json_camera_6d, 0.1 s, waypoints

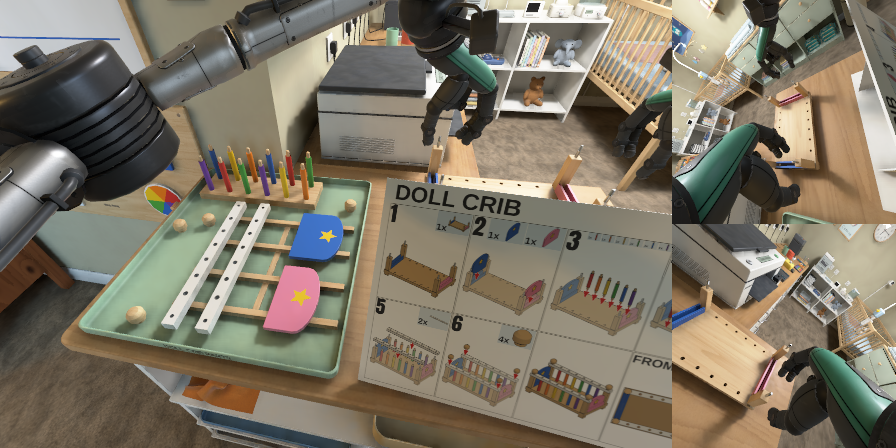R 470 -102 488, 3 74 68, 20 -67 72, 46, tips 15 16 124, 24 77 125, 6 78 125, -10 40 66, -22 39 59. L 169 -133 468, -9 65 76, -95 17 -26, 47, tips 14 -16 124, 24 -77 125, 6 -77 125, -10 -40 66, -21 -39 60. Base. Head 11 34. Camera 491, -3 -73 -68
{"right": {"position": [0.470, -0.102, 0.488], "rotation": [-0.980, -0.115, 0.164, 0.198, -0.666, 0.719], "gripper": 0.046, "thumb": [0.015, 0.016, 0.124], "index": [0.024, 0.077, 0.125], "middle": [0.006, 0.078, 0.125], "ring": [-0.010, 0.040, 0.066], "little": [-0.022, 0.039, 0.059]}, "left": {"position": [0.169, -0.133, 0.468], "rotation": [0.291, 0.745, -0.600, -0.952, 0.166, -0.256], "gripper": 0.047, "thumb": [0.014, -0.016, 0.124], "index": [0.024, -0.077, 0.125], "middle": [0.006, -0.077, 0.125], "ring": [-0.010, -0.040, 0.066], "little": [-0.021, -0.039, 0.060]}, "base": [0.000, 0.000, 0.000], "head": [0.199, 0.599]}

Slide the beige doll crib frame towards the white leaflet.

{"right": {"position": [0.470, -0.102, 0.488], "rotation": [-0.980, -0.115, 0.164, 0.199, -0.667, 0.718], "gripper": 0.045, "thumb": [0.015, 0.017, 0.124], "index": [0.024, 0.077, 0.125], "middle": [0.006, 0.078, 0.125], "ring": [-0.010, 0.040, 0.066], "little": [-0.021, 0.039, 0.058]}, "left": {"position": [0.176, -0.139, 0.495], "rotation": [0.086, 0.819, -0.567, -0.996, 0.058, -0.067], "gripper": 0.047, "thumb": [0.014, -0.016, 0.124], "index": [0.024, -0.078, 0.125], "middle": [0.006, -0.077, 0.125], "ring": [-0.010, -0.040, 0.066], "little": [-0.021, -0.039, 0.060]}, "base": [0.000, 0.000, 0.000], "head": [0.188, 0.594]}
